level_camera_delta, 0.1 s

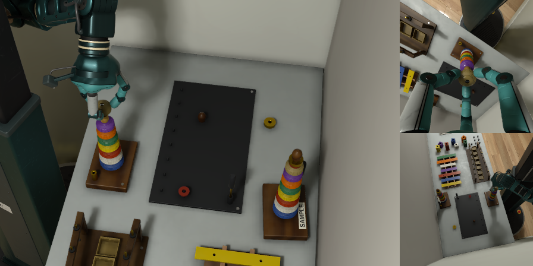R -199 1096 874, -1 100 0, 12 0 99, 32, tips 0 -22 152, 22 13 152, -22 13 152. Base. Camera 1332, 1 81 59, 100 -1 0

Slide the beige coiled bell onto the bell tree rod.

R500510500500500500485t500506497i491495496m509494496 B500500500
